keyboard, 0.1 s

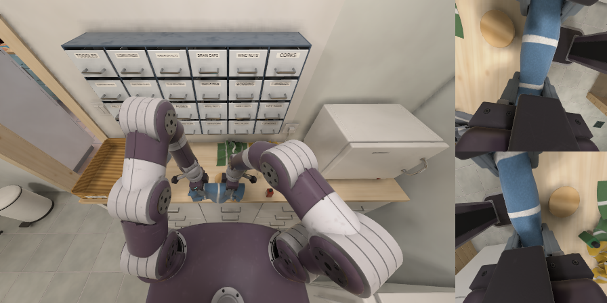R 3 694 322, -17 99 -1, 0 1 100, 43. L -118 692 319, 14 99 -1, 1 -1 -100, 46. Base. Head 0 52. Camera 826, 0 78 62, 100 0 0

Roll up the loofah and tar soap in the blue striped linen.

R> x3 L> x3 B 0 -27 0.0
